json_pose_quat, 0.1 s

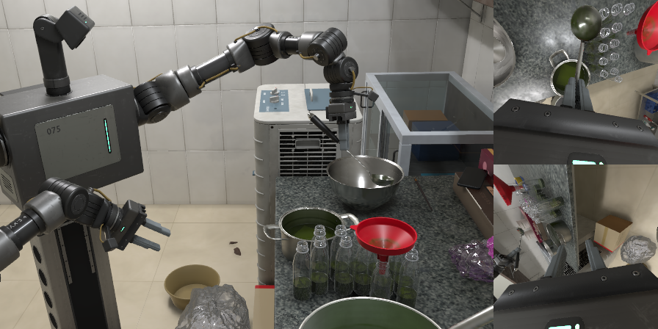R 406 46 1028, 32 73 -61, -30 -53 -79, 38. L 546 584 1157, 25 -17 -95, 34 -90 25, 5. Camera 1372 -499 1728, -69 59 -42, 67 75 -3
{"right": {"position": [0.406, 0.046, 1.028], "rotation": [0.437, -0.870, 0.214, -0.079], "gripper": 0.038}, "left": {"position": [0.546, 0.584, 1.157], "rotation": [0.110, 0.970, 0.188, 0.110], "gripper": 0.005}}

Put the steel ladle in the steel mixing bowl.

{"right": {"position": [0.405, 0.043, 1.029], "rotation": [0.433, -0.872, 0.215, -0.078]}, "left": {"position": [0.507, 0.631, 1.145], "rotation": [0.084, 0.971, 0.201, 0.100], "gripper": 0.000}}
